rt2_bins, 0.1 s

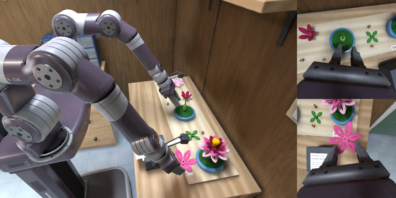R 449 -264 131, 47 10 -87, 21 -98 0, 57. L 577 76 119, 48 -21 -85, -40 -91 -1, 30. Base. Camera 314 -562 699, 13 76 -63, 98 -21 -5

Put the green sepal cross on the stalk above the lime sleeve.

0 128 128 128 128 128 128 116 128 111 126 126 126 138 157 128 128 128
